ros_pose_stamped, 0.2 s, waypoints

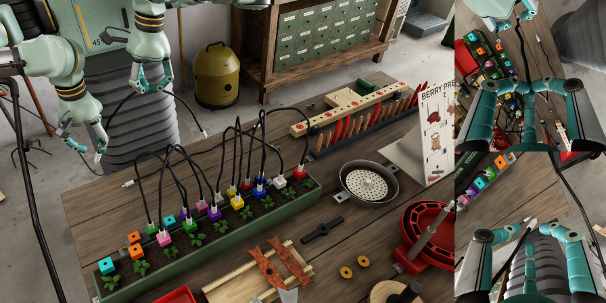R 419 -167 242, 0 1 -100, -90 -45 -1, 37, tips 0 -27 147, 23 13 146, -23 13 147. L 431 -12 354, 0 -21 -98, -100 -9 2, 3, tips 0 11 133, 6 -5 131, -7 -6 133. Base. Camera 1106 -185 802, -62 36 -70, 51 86 0
right_pose: {position: {x: 0.4193, y: -0.1666, z: 0.2417}, orientation: {x: -0.850, y: 0.527, z: 0.002, w: 0.007}}
right_gripper: {position: 0.0366}
right_thumb: {thumb_x: 0.0000, thumb_y: -0.0267, thumb_z: 0.1466}
right_index: {index_x: 0.0227, index_y: 0.0130, index_z: 0.1464}
right_middle: {middle_x: -0.0226, middle_y: 0.0130, middle_z: 0.1465}
left_pose: {position: {x: 0.4311, y: -0.0123, z: 0.3542}, orientation: {x: 0.735, y: -0.670, z: 0.070, w: 0.078}}
left_gripper: {position: 0.0026}
left_thumb: {thumb_x: 0.0000, thumb_y: 0.0106, thumb_z: 0.1326}
left_index: {index_x: 0.0061, index_y: -0.0051, index_z: 0.1314}
left_middle: {middle_x: -0.0073, middle_y: -0.0058, middle_z: 0.1328}
base: {forward: 0.0000, left: 0.0000, turn_left: 0.000}

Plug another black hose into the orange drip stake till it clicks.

right_pose: {position: {x: 0.4182, y: -0.1649, z: 0.2143}, orientation: {x: -0.850, y: 0.527, z: 0.011, w: 0.007}}
right_gripper: {position: 0.0368}
right_thumb: {thumb_x: 0.0000, thumb_y: -0.0270, thumb_z: 0.1465}
right_index: {index_x: 0.0225, index_y: 0.0128, index_z: 0.1463}
right_middle: {middle_x: -0.0226, middle_y: 0.0129, middle_z: 0.1466}
left_pose: {position: {x: 0.4309, y: -0.0125, z: 0.3543}, orientation: {x: 0.735, y: -0.670, z: 0.070, w: 0.078}}
left_gripper: {position: 0.0000}
left_thumb: {thumb_x: 0.0000, thumb_y: 0.0033, thumb_z: 0.1282}
left_index: {index_x: -0.0004, index_y: 0.0005, index_z: 0.1256}
left_middle: {middle_x: 0.0016, middle_y: 0.0005, middle_z: 0.1256}
base: {forward: 0.0000, left: -0.0002, turn_left: 0.000}
